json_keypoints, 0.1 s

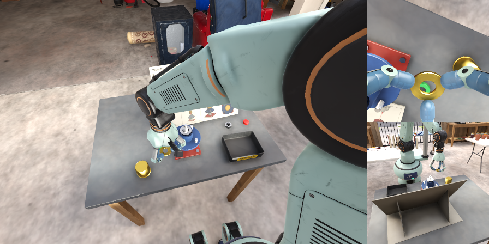R 347 189 140, 1 0 -100, 15 99 0, 35, tips 0 -26 132, 22 12 133, -22 12 133. Base. Camera 49 193 650, 62 -15 -77, -23 -97 0
{"arm": {"points": [345.7, 188.9, 259.9, 342.8, 161.2, 139.9, 351.0, 215.9, 139.8], "thumb": [0.0, -26.0, 132.5], "index": [22.0, 12.5, 132.6], "middle": [-22.4, 12.5, 132.8]}, "base": [0.0, 0.0, 0.000]}

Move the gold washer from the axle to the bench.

{"arm": {"points": [336.6, 199.3, 212.0, 334.1, 179.7, 91.9, 340.1, 219.7, 92.1], "thumb": [0.0, -17.2, 127.6], "index": [8.6, 5.8, 124.6], "middle": [-7.4, 5.4, 123.8]}, "base": [-0.1, -0.1, 0.000]}
